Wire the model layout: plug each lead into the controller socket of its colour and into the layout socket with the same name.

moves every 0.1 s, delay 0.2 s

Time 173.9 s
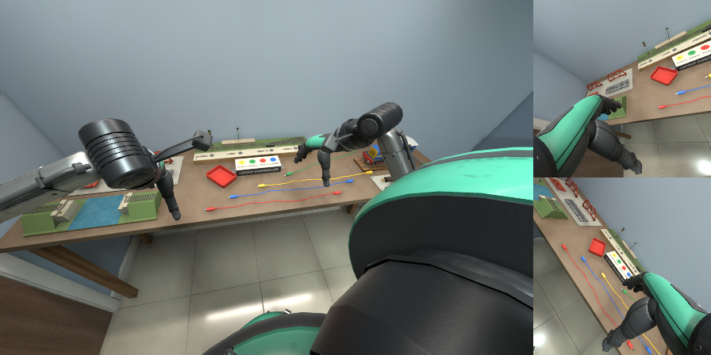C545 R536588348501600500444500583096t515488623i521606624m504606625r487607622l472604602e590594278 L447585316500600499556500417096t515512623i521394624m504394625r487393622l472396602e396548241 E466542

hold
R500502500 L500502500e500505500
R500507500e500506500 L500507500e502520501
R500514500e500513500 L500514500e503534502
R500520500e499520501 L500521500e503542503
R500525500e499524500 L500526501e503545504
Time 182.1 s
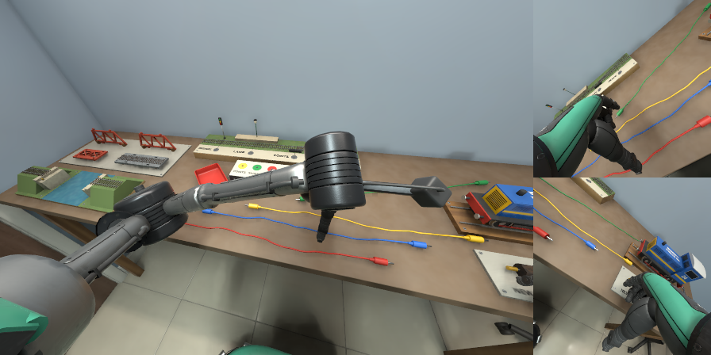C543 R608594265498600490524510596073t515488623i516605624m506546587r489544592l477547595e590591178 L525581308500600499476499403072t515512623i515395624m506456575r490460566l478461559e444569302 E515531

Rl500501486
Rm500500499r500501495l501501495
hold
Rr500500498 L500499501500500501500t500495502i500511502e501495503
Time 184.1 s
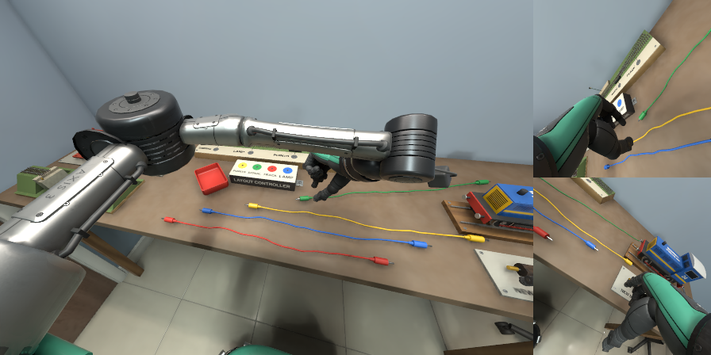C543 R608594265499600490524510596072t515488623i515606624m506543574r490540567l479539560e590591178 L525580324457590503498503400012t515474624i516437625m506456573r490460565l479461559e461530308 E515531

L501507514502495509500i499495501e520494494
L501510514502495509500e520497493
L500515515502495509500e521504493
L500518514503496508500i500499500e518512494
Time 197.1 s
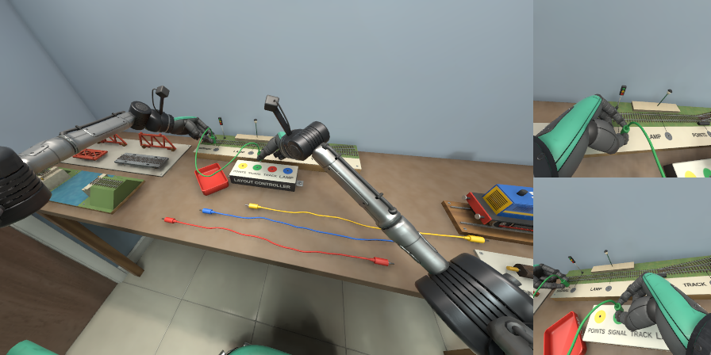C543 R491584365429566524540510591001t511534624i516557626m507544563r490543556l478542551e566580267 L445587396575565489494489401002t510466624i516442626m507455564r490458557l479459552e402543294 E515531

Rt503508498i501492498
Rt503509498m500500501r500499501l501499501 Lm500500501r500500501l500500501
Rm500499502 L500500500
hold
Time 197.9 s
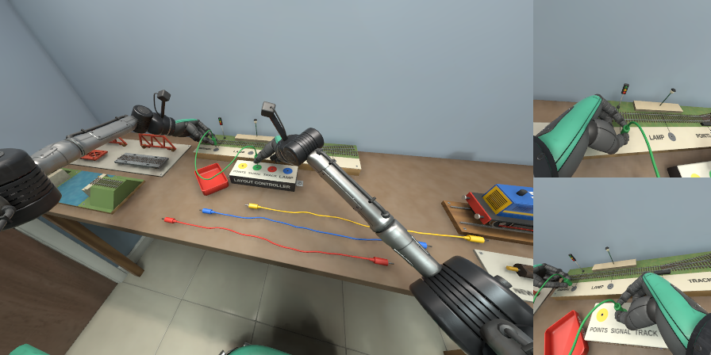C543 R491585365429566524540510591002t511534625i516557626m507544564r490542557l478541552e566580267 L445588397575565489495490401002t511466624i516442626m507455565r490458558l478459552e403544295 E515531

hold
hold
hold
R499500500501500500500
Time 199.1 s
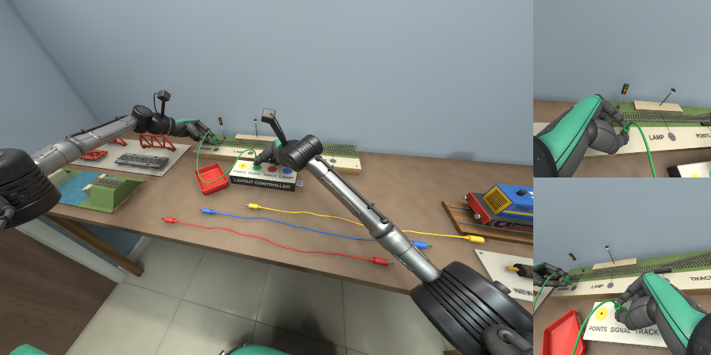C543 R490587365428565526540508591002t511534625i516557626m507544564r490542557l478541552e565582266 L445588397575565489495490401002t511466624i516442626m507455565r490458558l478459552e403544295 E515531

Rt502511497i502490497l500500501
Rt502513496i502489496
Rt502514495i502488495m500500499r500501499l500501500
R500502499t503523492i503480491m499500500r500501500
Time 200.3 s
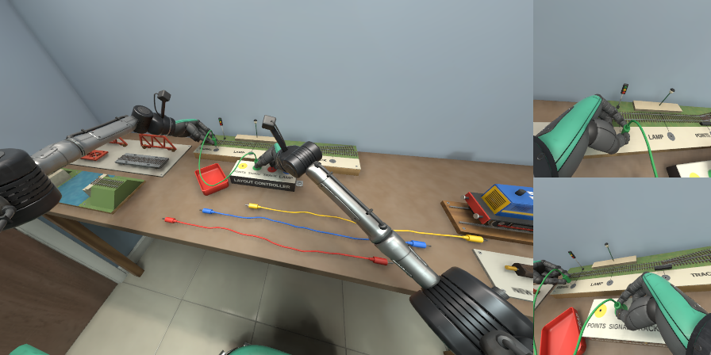C543 R490591365428564526540508591000t511538623i517558626m506545563r490543557l478541551e565584265 L445588397575566489495490401002t512466624i516442626m507455565r490458558l478459552e403544295 E515531

R500513500
R500514500
hold
hold
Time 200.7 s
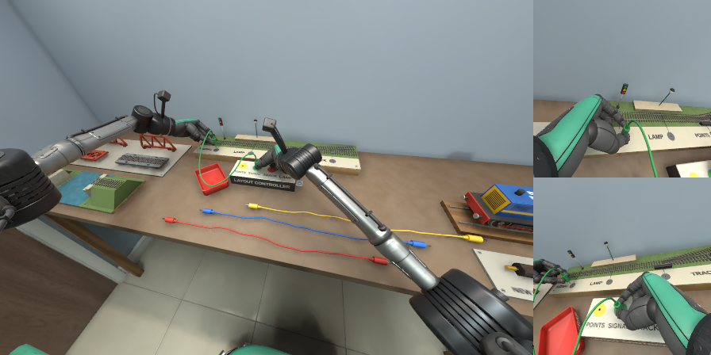C543 R490591365428564527540507591000t513538623i517558626m507545563r490543557l478541551e565584265 L445588397575566489495490401002t512466624i516442626m507455565r490458558l478459552e402544295 E515531

hold
R499505501
R499499501 Lt501492498
R499498501
hold
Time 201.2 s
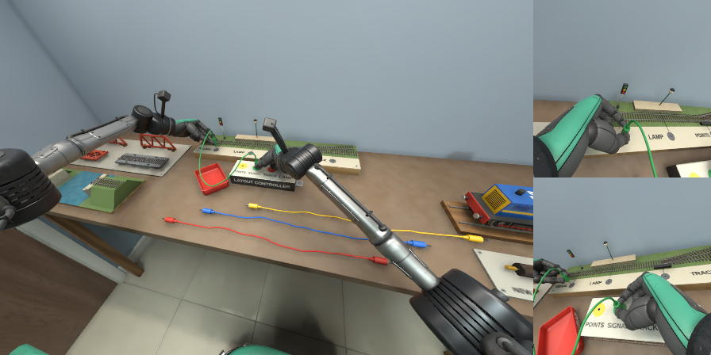C543 R490591364428565526540508591000t512538623i516558626m507545563r490543557l478541551e565584265 L445588397575566489495490401002t512466624i516442626m507455565r490458558l478459552e403544295 E515531

Rt510543474i510454470
hold
Rt508532484i507465481r500500499
Rt502511496i502487495
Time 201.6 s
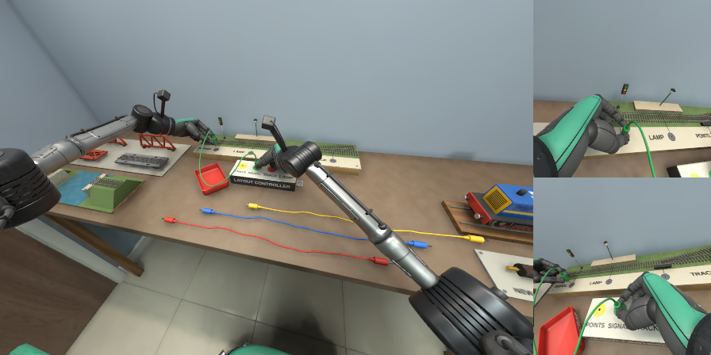C543 R490590364428565526540508591000t511539623i516559626m507545563r490543557l478541551e565583265 L445588397575565489495490401002t512466624i516442626m507455565r490458558l478459552e402544295 E515531

R499499501t500499500i500500499r500500501
Rt500499500i500501500r500500501
Rt501499500i500502500
Rt501499500i500502500
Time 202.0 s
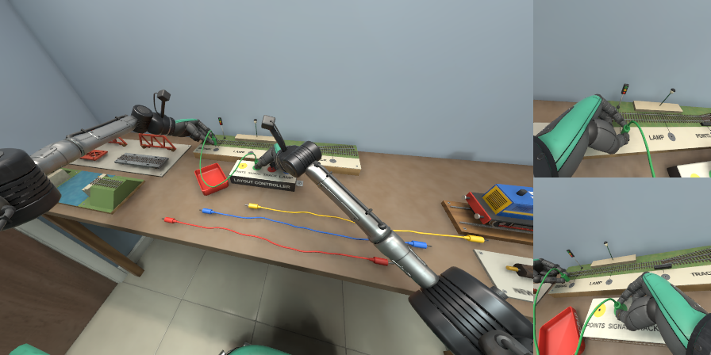C543 R490590364428565526540508591002t510536624i516561626m507545563r490543557l478541551e565583265 L445588397575566489495490401002t512466624i516442626m507455565r490458558l478459552e402544295 E515531

Rt502494500i500505500m500500502r500500501l500499501
R500500500t503490500i499507500m500501504r500500503l501498503
Rt503492500i499504499m500499505r500500504l501498505
Rt502496501i499501500m500498507r499500504l500500504
Rr500498505l500500502
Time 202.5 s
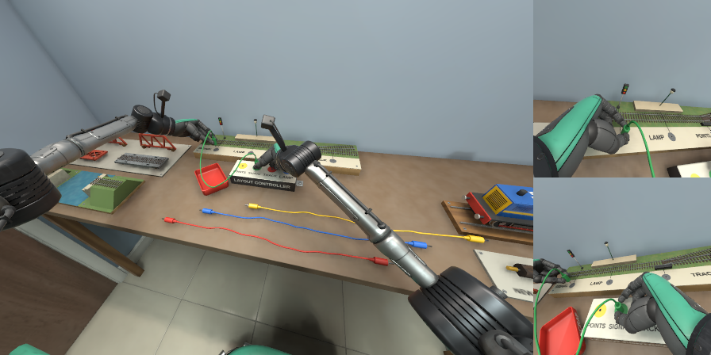C543 R490590365428565526540508591015t513527624i515567626m507546566r490542560l479539554e565583265 L445588397575565489495490401002t512466624i516442626m507455565r490458558l478459552e403544294 E515531

Rt501501500m500501503l500500502
R502498499t501501500m500500502r500498503
R509490496m500500502r500500502l500500502
R516480494r500500501l500500502
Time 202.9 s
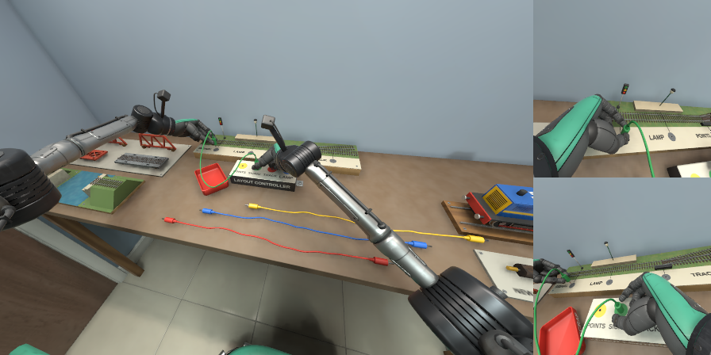C543 R490590364428565526540508591014t515527624i515567626m507544572r490540565l478539557e565583265 L445588397575565489495490401002t512466624i516442626m507455565r490458558l478459552e403544295 E515531

R512468497m499500502r500500501
R501460503
R487459512502501499500e487476520
R478465519503503498500e480473522
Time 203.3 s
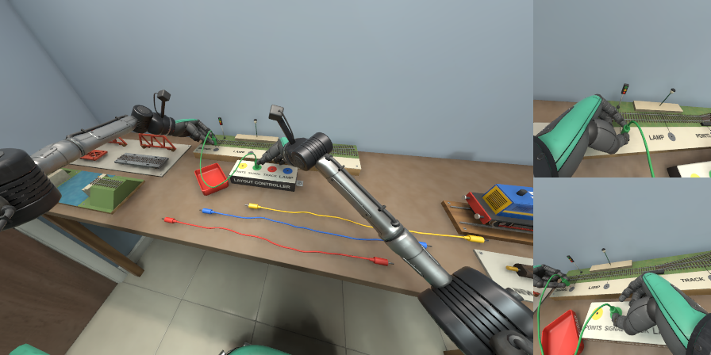C543 R494578364428565526540508591014t515527624i515567626m506544574r490540566l478539559e567580267 L445588397575566489495490401002t512466624i516442626m507455565r490458558l478459552e402544295 E515531

R481475522505505497500e483473520
R490485521505505497500e491478515
R498493513504504498500e497486508
hold
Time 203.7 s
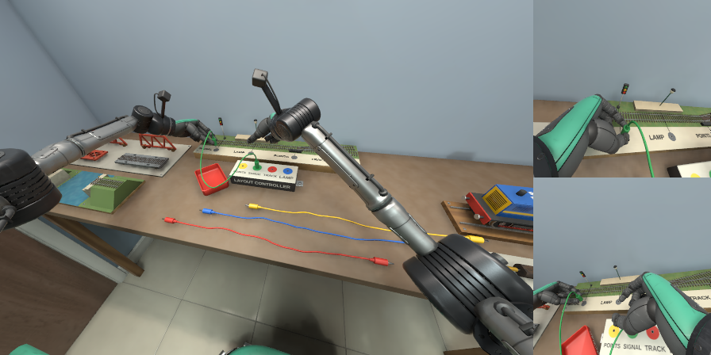C543 R487567372432566533545502589014t515527624i515567626m506544574r490540566l478539559e562569275 L445588397575565489495490401002t512466624i516442626m507455565r490458558l478459552e403544294 E515531

hold
R500500499
hold
hold
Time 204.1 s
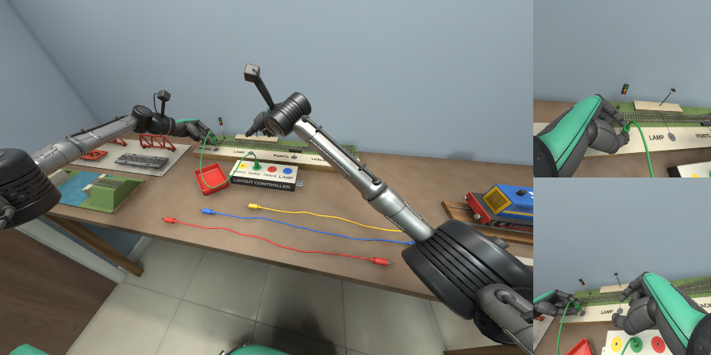C543 R487566374433565536547500588014t515527624i515567626m506544574r490540566l478539559e561568275 L445589397575565489495490401002t512466624i516442626m507455565r490458558l478459552e403544295 E515531

L500500499501500499500
L499502498502500497500
L498503498502500497500
L498504498502500498500
L499504499
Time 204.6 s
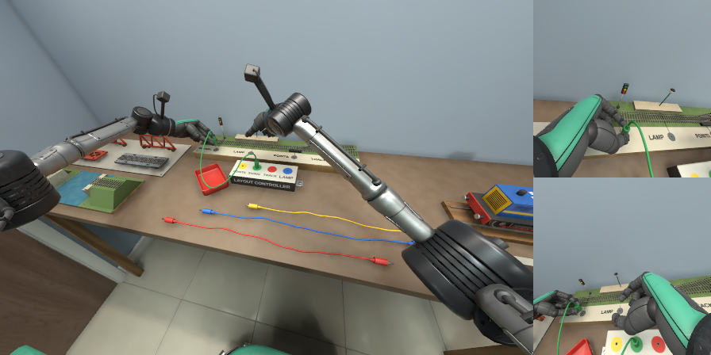C543 R487566374433565536547500588014t515527624i515567626m506544574r490540566l478539559e561568275 L445589396577564490494492401002t512466624i516442626m507455565r490458558l478459552e402545294 E515531

L499504499
L500505499
L500505500
hold
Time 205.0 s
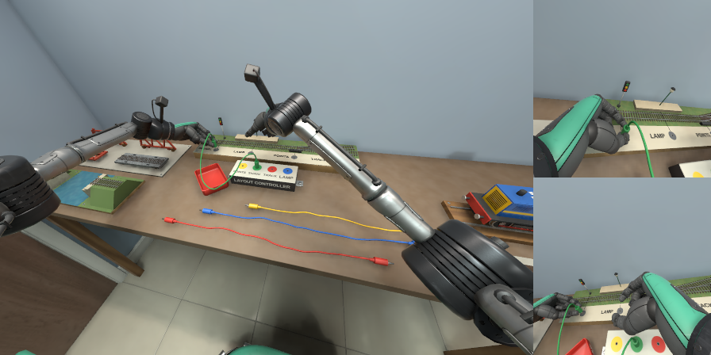C543 R487566374433565536547500588014t515527624i515567626m506544574r490540566l478539559e561568275 L444591396577563491494493400002t511466624i516442626m507455565r490458558l478459552e401546293 E515531

Lt502491498
L500501499500500500500t501489497i501509497
Lt501488496i501510496m500500499r500500499l500500499
Lt502487496i502512496
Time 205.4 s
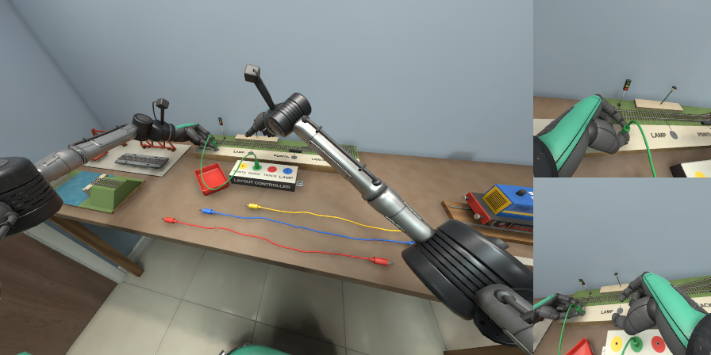C543 R487566374433565536547500588014t515527624i515567626m506544574r490540566l478539559e561568276 L444592396577563491494493400002t512466624i516442626m507455565r490458558l478459552e402546294 E515531

Lt502484495i502515495
L501504499t505471487i505528487m500500501l501500501
L501508499t508458476i509540474
L500510499500500500500t509455473i510542471m500500499l501500500
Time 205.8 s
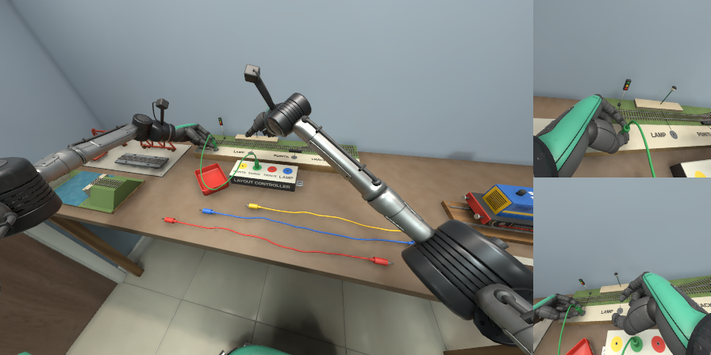C543 R487566374433565536547500588014t515527624i515567626m506544574r490540566l478539559e561568276 L444592396577563491494493400001t511465624i516442626m507455564r490458557l478459551e402547293 E515531

L500509499i509543471l500500499
R500500501 L500510499r499499499
L500511499i509543470
L501512500
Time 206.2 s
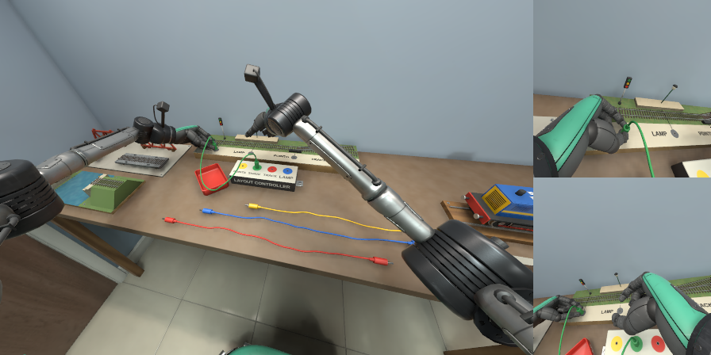C543 R487566374433565536547500588014t515527624i515567626m506544574r490540566l478539559e561568276 L444594396578562492495494400000t511463623i517442626m507455563r490458557l478459552e402548294 E515531

L501513500
L500511500
L500512499
hold
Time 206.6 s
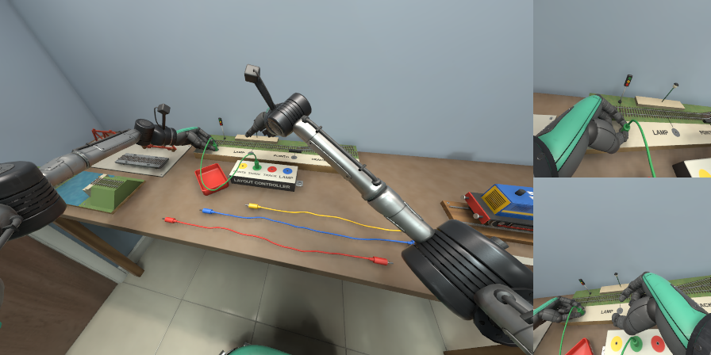C543 R487566374433565536547500588014t515527624i515567626m506544574r490540566l478539559e561568276 L444595396578562492494494400000t512462623i517442626m507455563r489457556l478459551e402549294 E515531

L500512500
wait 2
R506501498499499498500 L501504500t508464480i507540476
R512501494498499496500 L501497500t503483494i502519493
R518501490497499494500 L501496500t500501500i500499500
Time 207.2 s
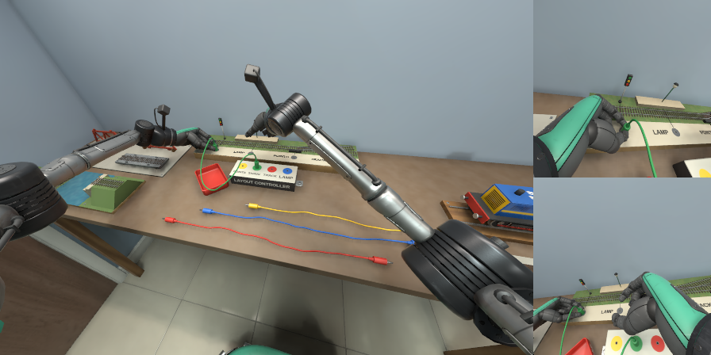C543 R487566374433565536547500588014t515527624i515567626m506544574r490540566l478539559e562568276 L444595396578562492495494400000t512462623i517441626m507455563r489457556l478459551e402549294 E515531

R520500486497499493500 L499495500t501501500
R523499483497498492500 L490488500t502501500i501498500
R525499482496498492500 L481478501t501501500i500499500
R526500482496498492500 L474469499501500503500t501504500i500496500m500500501
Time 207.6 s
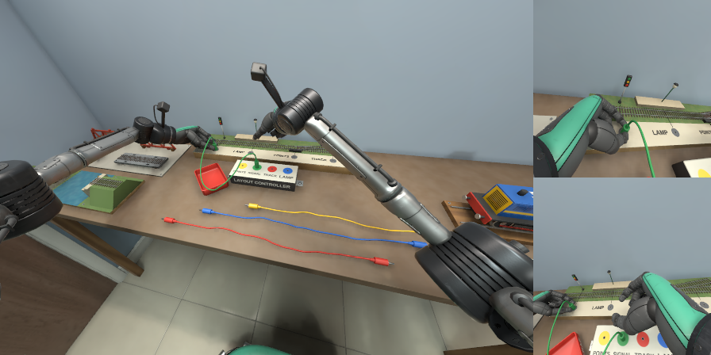C543 R496566367440574531545499589014t515527624i515567626m506544574r490540566l478539559e569569274 L443592395577563491494493400002t512464623i517439626m507455563r489457556l478459551e401547293 E515531

R525501482496498492500 L473461496501500506500t501505501i499497500m500501505r500500503l500501504
R525501482496497491500e522495495 L477454490502501510500t502505501m500500506r501502506l500501503
R525500482496497491500 L484453484503502513500t502503501i499500500m500500506r500501504l501502506
R526499482496498491500 L493459480504501515500r500503504l501501504
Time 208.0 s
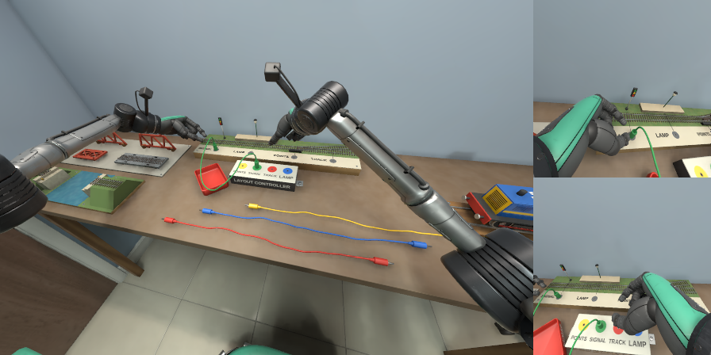C543 R508567359448582526542498591014t515527624i515567626m506544574r490540566l478539559e578568271 L432577394572569492495495400008t513469624i516436626m507456567r490458559l478460554e396540289 E515531

R526500482496498492500 L502468478504501517500r500502504l501501504
R526501482496498492500 L511479476504502518500m499500502
R526501482496498491500 L517487476504502518500
R525500482496498491500 L522494476504502518500m500500502r500499501l500500501
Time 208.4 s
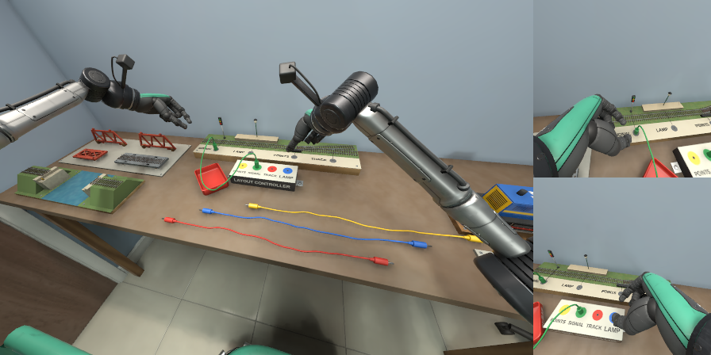C543 R518567353457588521540498592014t515527624i515567626m506544574r490540566l478539559e586567268 L431564386556583495494498400010t514470624i516436626m507456571r490461564l479461558e388533280 E515531

R525500483496498492500 L525499476503501518500m500500502r500499501
R525500483496498492500 L527501475503501518500
R525501482496498491500e518493490 L528502475504502518500
R525500482496498491500e518492489 L528503475504502518500m500501501
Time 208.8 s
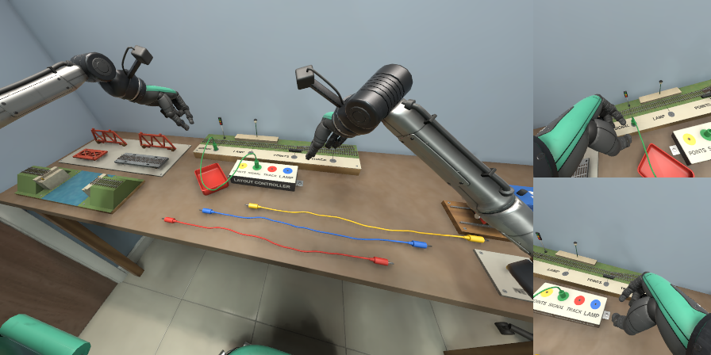C543 R529567345468593515537498593014t515527624i515567626m506544574r490540566l478539559e593565265 L439563376533595499492502400009t514470624i516436626m506456573r490460566l479461560e385531276 E515531

R526500482496498491500e517493489 L527503475504502518500
R526500482496498492500 L528503475504502518500
R525501482496498492500 L528504476503501518500
R525501483496498492500 L528503476503501517500
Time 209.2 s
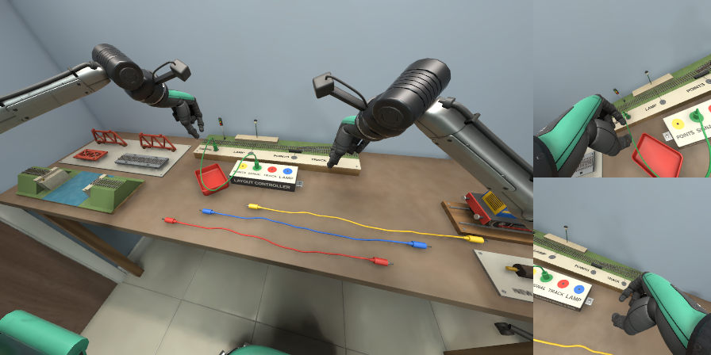C543 R542568336481598509534498594014t515527624i515567626m506544574r490540566l478539559e600563260 L451565365503600505488506401009t514470624i516436626m506457574r490460566l478461560e386530278 E515531

R525501482496498491500 L528503475504501517500
R525500482496498491500 L528504475504502518500
R525500482496498492500 L528505475503502518500e524488523
R525501482496498492500 L528505475503501518500
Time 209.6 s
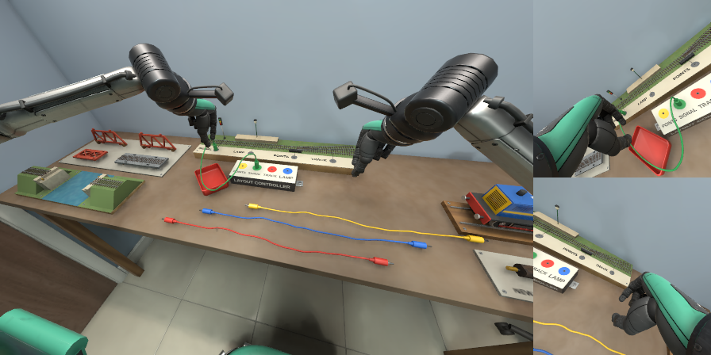C543 R553569329493600503531499595014t515527624i515567626m506544574r490540566l478539559e607561255 L462566355478597511485508402009t514470624i516436626m506457574r490460566l478461560e393528285 E515531

R526501482496498491500e515492483 L528506474504501518500e533485525
R526500482497498491500e515490482 L529511473504501518500e539486526
R525500482497498492500 L530517472503501518500e544489526
R525502482496498492500 L530527472503501516500
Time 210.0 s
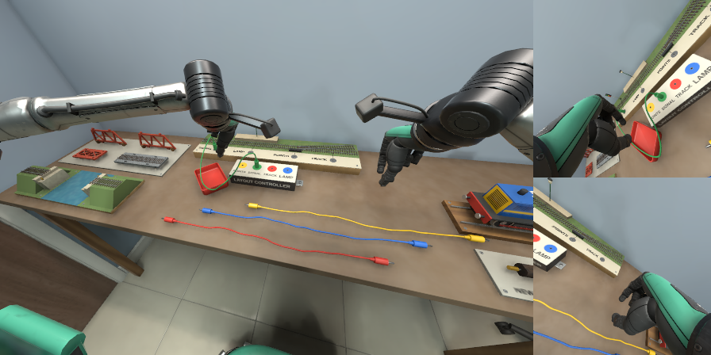C543 R564569321505600498529500596014t515527624i515567626m506544574r490540566l478539559e613558247 L473569344454587517481509402009t514470624i516436626m506457574r490460566l478461560e406522296 E515531

R525501483496498492500 L528534474502501513500e549501522
R522502484496498492500 L522543478501501508500e544500516
R519501486497499493500 L517543484e535504511
R516498489498499494500 L512536488500500501500e524509508
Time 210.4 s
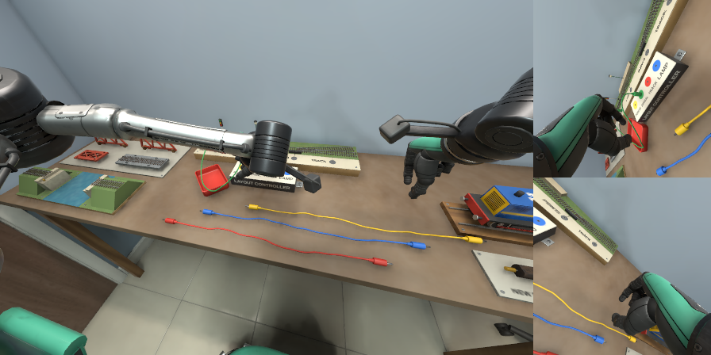C543 R574569314516599494527502596014t515527624i515567626m506544574r490540566l478539559e618555240 L483579335439577520478508403009t514470624i516436626m506457574r490460566l479461560e426521305 E515531

R512501490498499496500 L507530490e516514506
R507500494 L504516495e507508503
R503500498499500499500
hold
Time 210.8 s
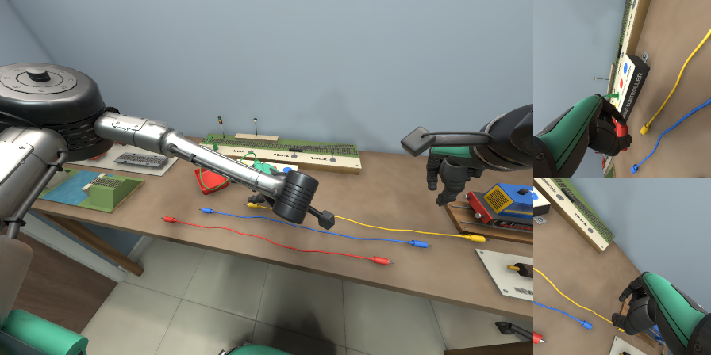C543 R580569310523597491525503597014t515527624i515567626m506544574r490540566l478539559e621553235 L487594330438575521478508403009t514470624i516436626m506457574r490460566l479461560e434525308 E515531

hold
hold
hold
R499499500
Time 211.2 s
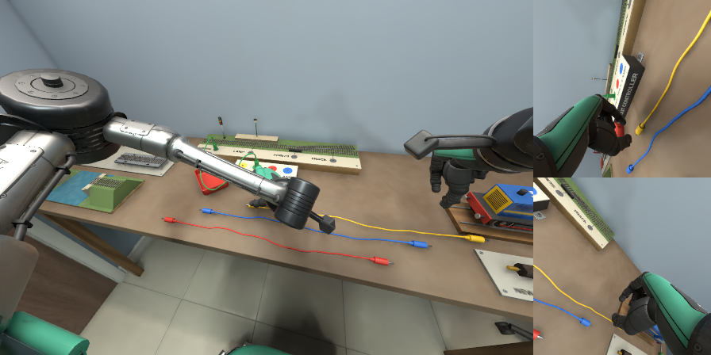C543 R581569309524597491525503597014t515527624i515567626m506544574r490540566l478539559e620553235 L487594330438576521478508403009t514470624i516436626m506457574r490460566l479461560e434525308 E515531

hold
R499500499
hold
L500499499
hold
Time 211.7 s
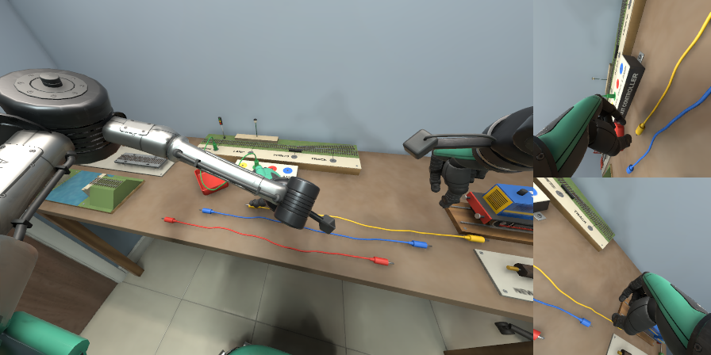C543 R580569309524597491525503597014t515527624i515567626m506544574r490540566l478539559e620553235 L487594330438576521478508403009t514470624i516436626m506457574r490460566l479461560e434525308 E515531

L500506500501501499500
L500517501501502499500
L500523500501503499500
L500522500
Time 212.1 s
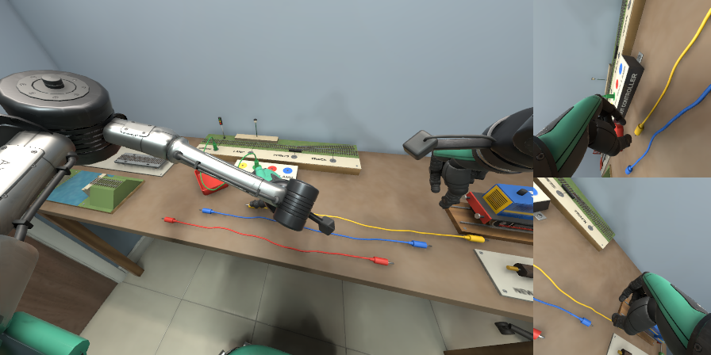C543 R580569309524597491525503597014t515527624i515567626m506544574r490540566l478539559e620553235 L488599330439576522476509403009t514470624i516436626m506457574r490460566l479461560e434527308 E515531

L500515500
hold
Lt503500500
Lt504501501
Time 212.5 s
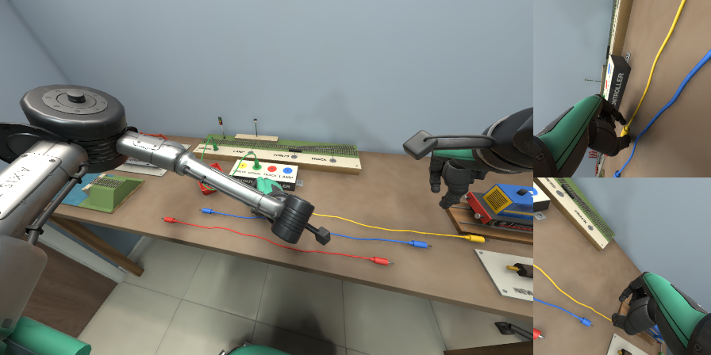C543 R580569309524597491525503597014t515527624i515567626m506544574r490540566l478539559e620553236 L488603330439576524475510404008t511469624i516436626m506457574r490460566l479461560e435530309 E515531

Lt504496501i500506500
hold
Lt503494500i500507500
Lt504493500i501507500
Lt504495499i501505499
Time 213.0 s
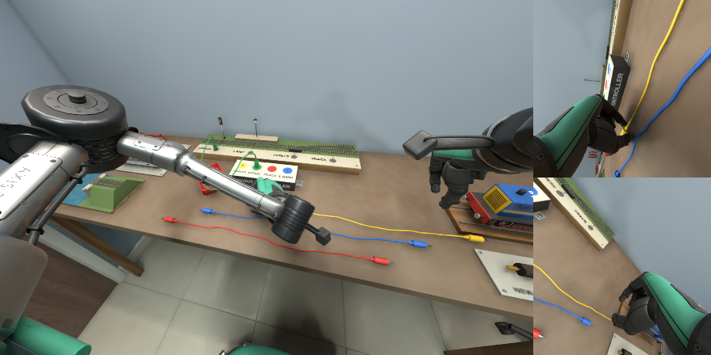C543 R580569309524597491525503597014t515527624i515567626m506544574r490540566l478539559e620553236 L488603330439576524475510404004t511468625i516441626m506457574r490460566l479461560e435530309 E515531

Lt505490497i502510496m500500498r500500499l500500498
Lt505485495i502515493m500500497r500500497l501500497
L499503500t505483495i502515493m500500497
Lt505484495m500500497r500500497l501499497
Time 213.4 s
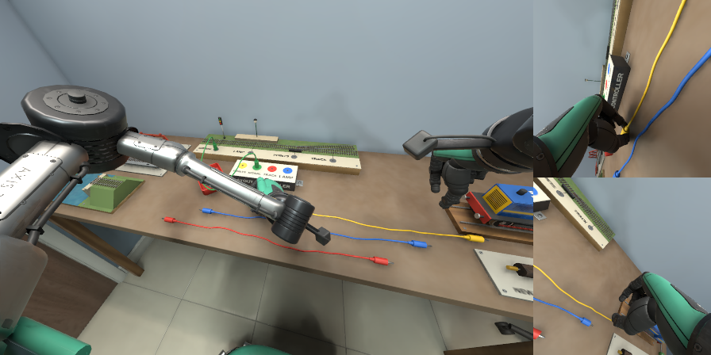C543 R580569309524597491525503597014t515527624i515567626m506544574r490540566l478539559e620553235 L488603330440576524475510404001t511466625i516443626m506457573r490460564l479461558e435530309 E515531

Li503515494m500500497r500500497
Lm500500497l501500498
Lm500500497r500500497l500500498
hold
L498496500m500500497r500499497l500500498e497494499
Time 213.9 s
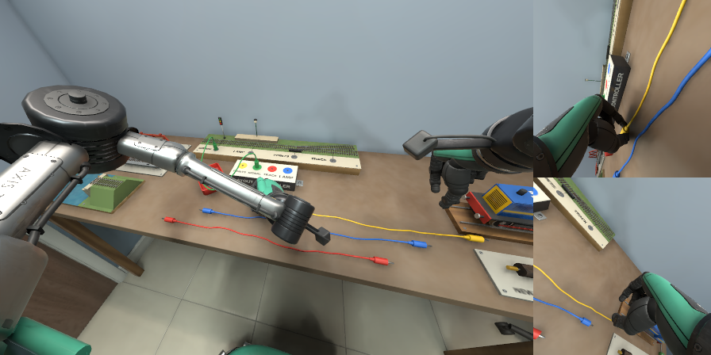C543 R580569309524597491525503597014t515527624i515567626m506544574r490540566l478539559e620553236 L488603330440576524475510404001t512465624i516443626m506456568r490460560l479461554e435530309 E515531

L496484502e493487497
L492471505499500498500t504487496i502513495m500500497r500499498l500499498
L488464507499500496500t503492498i500509497
L483463510498499494500t503493498i500507498m500499499r499499499
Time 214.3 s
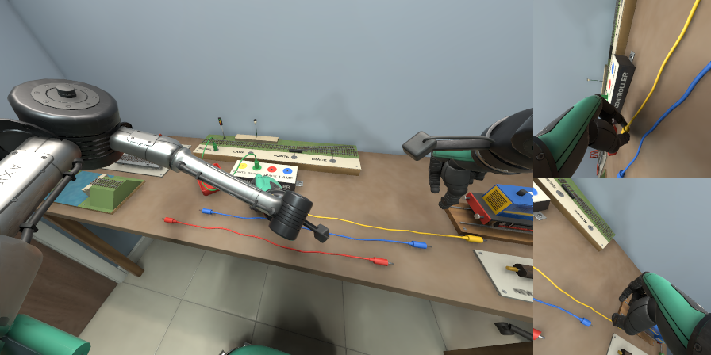C543 R580570309524597491525503597014t515527624i515567626m506544574r490540566l478539559e620553235 L486598331440577524475510404001t512465624i517443626m506456565r490459557l479460552e432526307 E515531

L478464515497499491500r499499500l500499500
L473469518497498488500t502491497i501509497e450490477
L470473520496498485500t502489497i502511496r500499500e447496471
L468478521495498483500t501488497i502513496m500500499e447505467
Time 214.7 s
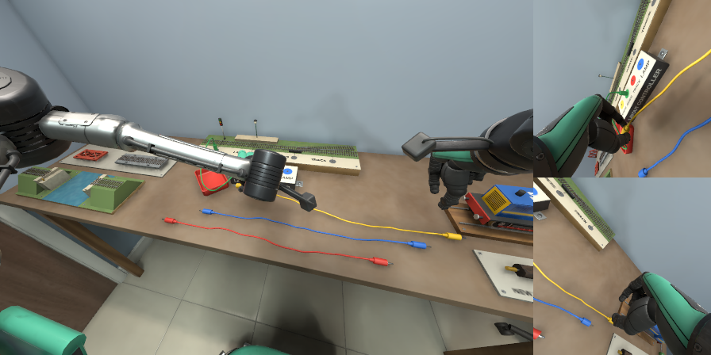C543 R580569309524597491525503597014t515527624i515567626m506544574r490540566l478539559e620553235 L478583337450585520478510403002t513466624i516442626m506455564r490458557l478459552e414520300 E515531

R500498500 L467479522496498483500t502489497i502511496r500499499l500500499e451508465
L470485519496498485500t501492498i501507498
L476486516497499487500i501508497m500500501r500500501l501500500
L485491511498499491500t502490497i502510497r500500501
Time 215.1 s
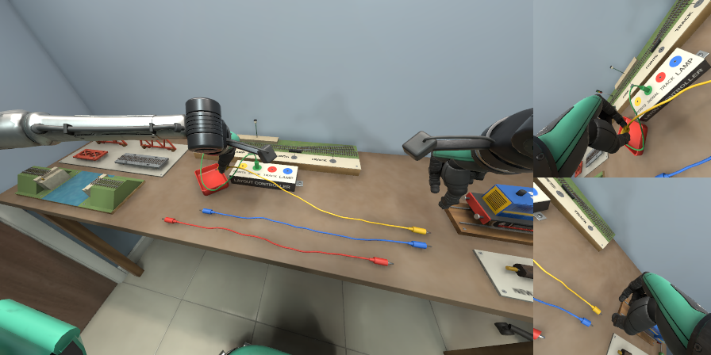C543 R580570309524597491525503597014t515527624i515567626m506544574r490540566l478539559e621553235 L466575345472595513482508402002t513466625i516443626m506455563r490457556l478459551e394524286 E515531

L493496505t501492498i501508498
Ll500500501
Li501508497m500500501
hold
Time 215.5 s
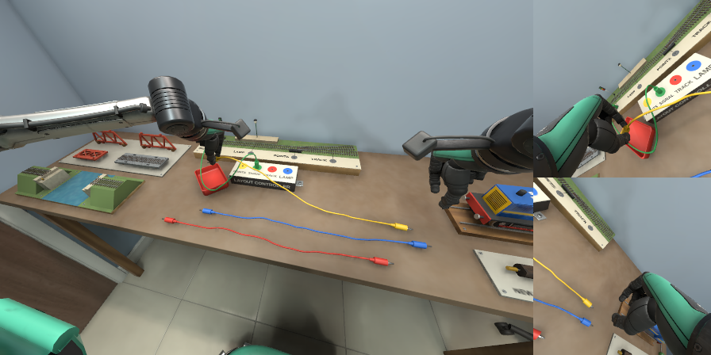C543 R580570309524597491525503597014t515527624i515567626m506544574r490540566l478539559e620553235 L462573348479597511484508402002t512466625i516442626m506455564r490457557l479459552e390525282 E515531

hold
hold
L500501499
hold
